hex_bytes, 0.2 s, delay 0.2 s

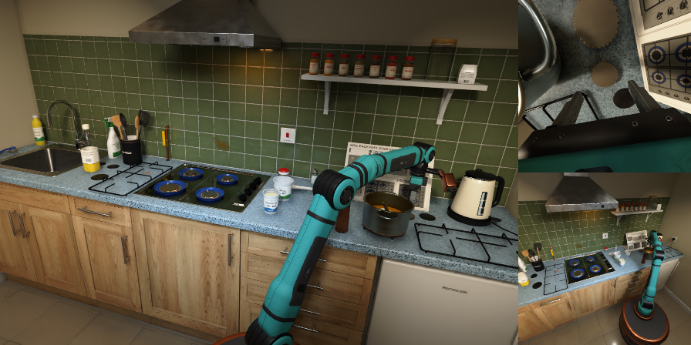R 719 627 1364, 0 100 0, 42 0 91, 81. Base. Camera 720, 1 36 93, 100 -3 0

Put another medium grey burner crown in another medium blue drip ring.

800801814803807807411800800800
